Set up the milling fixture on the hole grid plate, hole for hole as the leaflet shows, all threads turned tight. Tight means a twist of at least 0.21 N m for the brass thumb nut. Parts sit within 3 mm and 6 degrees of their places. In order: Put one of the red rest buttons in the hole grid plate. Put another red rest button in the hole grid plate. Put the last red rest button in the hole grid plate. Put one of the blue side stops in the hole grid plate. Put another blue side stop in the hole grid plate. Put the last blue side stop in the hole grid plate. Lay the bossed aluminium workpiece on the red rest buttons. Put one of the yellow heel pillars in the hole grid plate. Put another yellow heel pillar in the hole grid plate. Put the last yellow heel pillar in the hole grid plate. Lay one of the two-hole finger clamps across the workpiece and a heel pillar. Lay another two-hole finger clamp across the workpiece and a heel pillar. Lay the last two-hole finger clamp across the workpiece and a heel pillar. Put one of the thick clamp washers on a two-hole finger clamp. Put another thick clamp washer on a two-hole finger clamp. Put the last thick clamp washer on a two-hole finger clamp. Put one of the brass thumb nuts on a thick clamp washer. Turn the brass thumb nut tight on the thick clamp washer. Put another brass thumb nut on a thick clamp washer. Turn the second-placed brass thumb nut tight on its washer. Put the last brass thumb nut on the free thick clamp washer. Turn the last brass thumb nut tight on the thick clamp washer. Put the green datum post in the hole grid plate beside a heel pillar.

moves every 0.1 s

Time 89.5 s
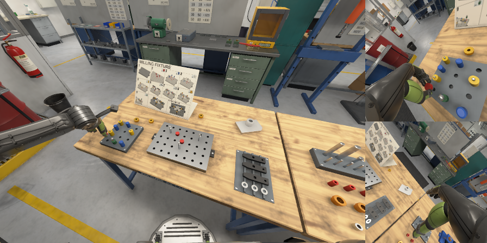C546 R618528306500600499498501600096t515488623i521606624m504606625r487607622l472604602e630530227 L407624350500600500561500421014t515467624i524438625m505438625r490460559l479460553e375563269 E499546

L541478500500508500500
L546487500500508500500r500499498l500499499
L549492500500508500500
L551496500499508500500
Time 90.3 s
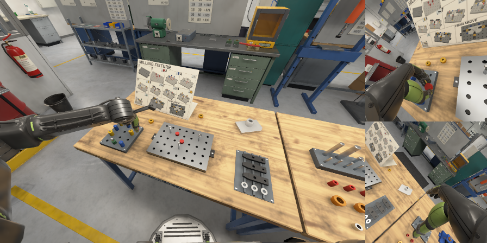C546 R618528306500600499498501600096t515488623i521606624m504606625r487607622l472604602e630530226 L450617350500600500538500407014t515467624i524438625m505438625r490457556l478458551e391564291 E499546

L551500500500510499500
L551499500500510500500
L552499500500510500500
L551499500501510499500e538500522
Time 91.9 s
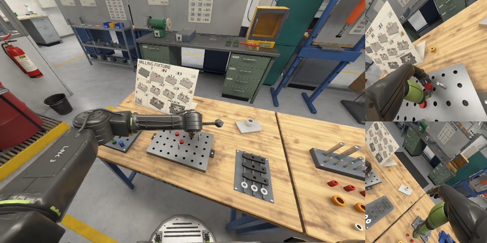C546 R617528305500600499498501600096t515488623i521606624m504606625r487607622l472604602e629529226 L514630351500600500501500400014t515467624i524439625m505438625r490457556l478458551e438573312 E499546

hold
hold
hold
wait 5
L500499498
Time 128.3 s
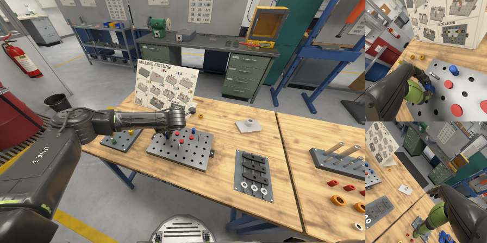C546 R617528306499600500498500600096t515488623i521606624m504606625r487607622l472604602e629529227 L482632352500600500565500424012t515469624i524442625m506442625r489457556l478458551e426571311 E499546

R499499499
R500500499
R503502500500500501500
R507505501501500503500e503509499
R510509502501500503500e503510498
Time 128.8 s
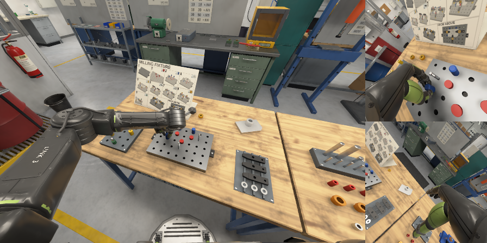C546 R619530306497600500498500600096t515488623i521606624m504606625r487607622l472604602e630531227 L483632352500600500565500424012t515469624i524442625m506442625r489457556l478458551e426571311 E499546

R511511503501500504500e504513500
R512514504501499504500e505515502
R513517506501498504500e505517503
R513520508501498505500e505518504
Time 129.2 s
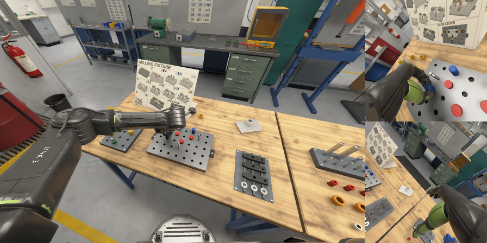C546 R625537308491600501496498600096t515488623i521606624m504606625r487607622l472604602e632538227 L483632352500600500565500424012t515469624i524442625m506442625r489457556l478458551e426571311 E499546

R511522511501498505500
R509523514501497505500
R507525516501496505500e504519512
R504526519500495504500e504521516
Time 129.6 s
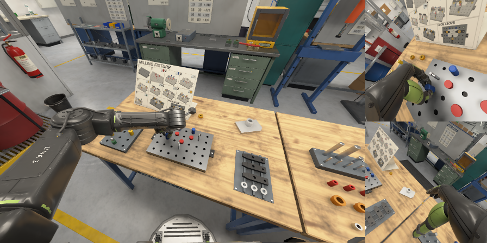C546 R629547315482598502492496600096t515488623i521606624m504606625r487607622l472604602e634546231 L482632352500600500565500424012t515469624i524442625m506442625r489457556l478458551e426571311 E499546

R500526522500494502500e503518519
R497524524501493501500e502513519
R494523525501493501500 Lt501482494i499506498
R491519526501493500500
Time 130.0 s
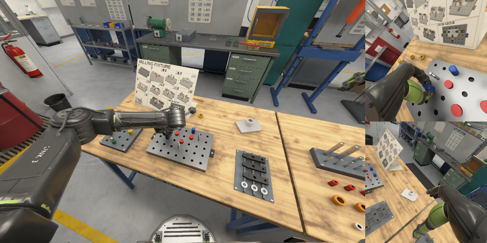C546 R628559325479598501482495598096t515488623i521606624m504606625r487607622l472604602e635553239 L482631352500600500565500424012t515469624i524442625m506442625r489457556l478458551e425570311 E499546

R489517526501492498500e498508525
R488514526501492496500e498501521 Le502499501
R487511524501493495500e497496519 Le502500501
R487508522501493495500e496496520
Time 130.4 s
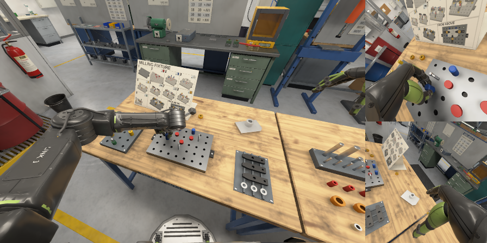C546 R624567337483599500470495595096t515488623i521606624m504606625r487607622l472604602e634555249 L482632352500600500565500424012t515469624i524442625m506442625r489457556l478458551e426571310 E499546

R488506521501493494500e496495520 Le502500501
R490505519501494494500e495493517
R492502515501495494500e496494514
R493500512501496494500e496492512
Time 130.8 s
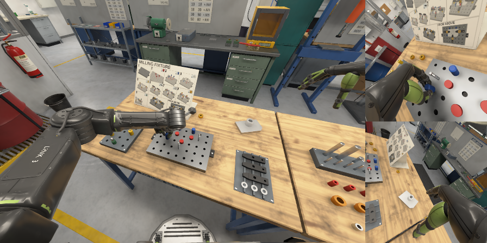C546 R620569345492600499461498592096t515488623i521606624m504606625r487607622l472604602e632552257 L482632352500600500565500424012t515469624i524442625m506442625r489457556l478458551e426570310 E499546

R494499510501497495500e497492510
R496498508501497496500e497494508
R497499506500498496500e497495507
R497498503500499497500e498497504
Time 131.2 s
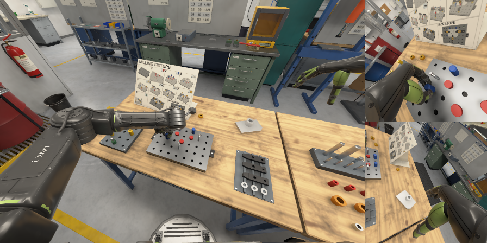C546 R619568350499600500457500590096t515488623i521606624m504606625r487607622l472604602e631549260 L482631352500600500565500424012t515469624i524442625m506442625r489457556l478458551e426570310 E499546

hold
hold
R499499499
hold
hold
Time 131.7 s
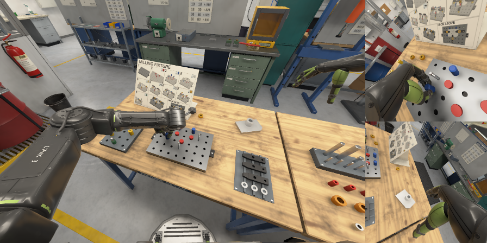C546 R619568350500600500457500590096t515488623i521606624m504606625r487607622l472604602e631548260 L482631352500600500565500424012t515469624i524442625m506442625r489457556l478458551e426570310 E499546

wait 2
R498498498
R498497498
hold
Li499505498m499511494
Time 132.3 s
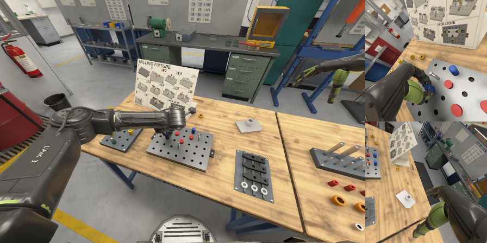C546 R619568350500600500457500590096t515488623i521606624m504606625r487607622l472604602e631548260 L482631352500600500565500424012t515469624i524442625m506442625r489457556l478458551e426570310 E499546

R498499499
hold
hold
Ri501500500m501500500r500484501l500495502
Ri502500500r500456492l502471507
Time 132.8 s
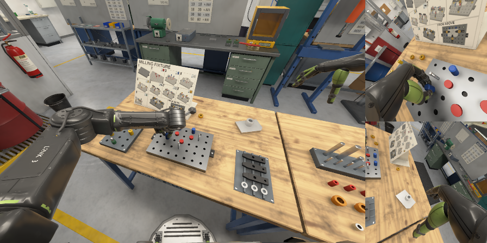C546 R619568350500600500457500590096t515488623i522605624m504606625r487597623l472601604e631548260 L483631352500600500565500424011t515469624i524442625m505442625r489457556l478458551e426570310 E499546

Rm502500500r502438465l506442491
Ri502500500r503452448l507441463
Rr502478457l505467455
Rl501493468
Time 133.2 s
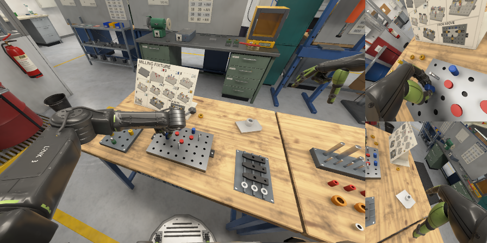C546 R619568350500600500457500590096t515488623i524605624m506606625r490540571l479538568e631548260 L482631352500600500565500424011t515469624i524442625m505442625r489457556l478458551e426570310 E499546

Rr500500495l500501489
Rr500500498 L499499499
Rr500500498l500500498
Rr500500498l500500498
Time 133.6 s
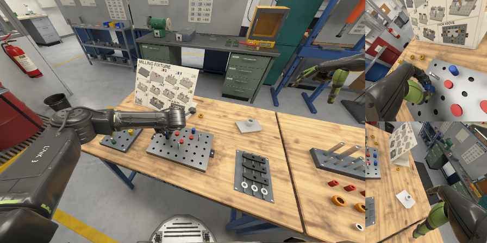C546 R619568350500600500457500590096t515488623i524605624m506606625r490540568l478539562e631548260 L483631352500600500565500424011t515469624i524442625m505442625r489457556l478458551e426570310 E499546

Rr500500498
Rl501500498 L499499499
Rr500501499
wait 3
Lt500490497i500503499m500506497
Lt500499500i500501500m500501500
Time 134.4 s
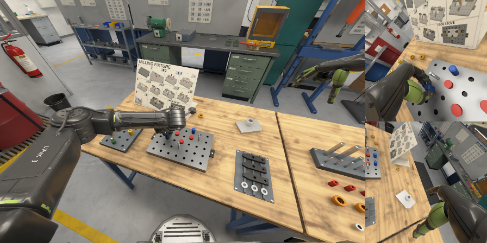C546 R619568350500600500457500590096t515488623i524605624m506606625r490540566l479539560e631548260 L483631351500600500565500424012t515469624i524442625m505442625r489457556l478458551e426570310 E499546

Lt500502500i500498500m500498500
Lt500504500i500496500m500496500
Lt500506500i500492500m500491500r500501502l500501501
Li500492500m500491500r500502504l500501504
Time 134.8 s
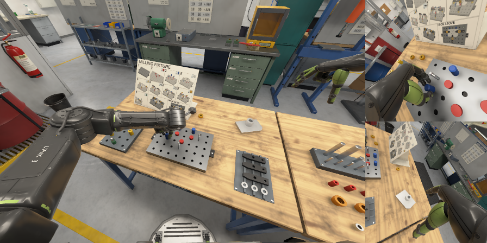C546 R619568350500600500457500590096t515488623i524605624m506606625r490540566l479539560e631548260 L482631351500600500565500424023t515474624i524436625m505436625r490458557l478459551e426570310 E499546

Lt500502500m501494500l500501503
Lt500499500m501498500r500501506l501501505
R497502501 L499495499
R494511506501500500500 L499487499l500500503
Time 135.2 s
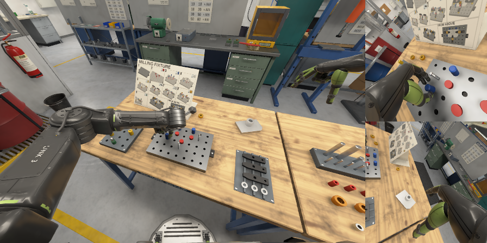C546 R618569350500600500457500590096t515488623i524605624m506606625r490540566l479539560e631549260 L483630352500600500565500424027t515474624i524432625m506432625r490459563l478460557e426570310 E499546

R491522513 L496481499500502500500r500500502l500500502
R487533519 L492479499500507500500r500500502
R484541523 L483479498500513500500l501500501
R483544525 L469480497500518500500r500500502l501500501
